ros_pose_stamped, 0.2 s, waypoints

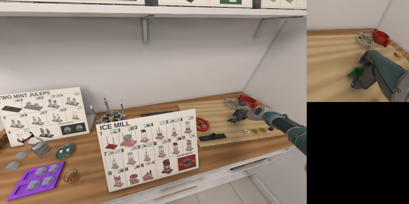R 681 -541 27, 21 30 -93, 84 -54 2, 25, tips 16 19 106, 16 75 108, 6 44 74, -10 40 66, -21 39 60. Base. Head 3 37. Camera 140 -1 571, 79 4 -61, 5 -100 0
pose: {position: {x: 0.6809, y: -0.5410, z: 0.0270}, orientation: {x: -0.861, y: -0.474, z: -0.167, w: 0.080}}
gripper: {position: 0.0248}
thumb: {thumb_x: 0.0162, thumb_y: 0.0195, thumb_z: 0.1063}
index: {index_x: 0.0162, index_y: 0.0749, index_z: 0.1078}
middle: {middle_x: 0.0061, middle_y: 0.0437, middle_z: 0.0741}
ring: {ring_x: -0.0097, ring_y: 0.0404, ring_z: 0.0663}
little: {little_x: -0.0209, little_y: 0.0389, little_z: 0.0598}
base: {forward: 0.0000, left: 0.0000, turn_left: 0.000}
head: {pan: 0.049, tilt: 0.650}

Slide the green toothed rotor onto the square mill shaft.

pose: {position: {x: 0.6787, y: -0.5411, z: 0.0154}, orientation: {x: -0.860, y: -0.475, z: -0.169, w: 0.075}}
gripper: {position: 0.0250}
thumb: {thumb_x: 0.0161, thumb_y: 0.0193, thumb_z: 0.1063}
index: {index_x: 0.0159, index_y: 0.0750, index_z: 0.1078}
middle: {middle_x: 0.0063, middle_y: 0.0437, middle_z: 0.0745}
little: {little_x: -0.0206, little_y: 0.0389, little_z: 0.0599}
base: {forward: 0.0000, left: 0.0000, turn_left: 0.001}
head: {pan: 0.048, tilt: 0.650}
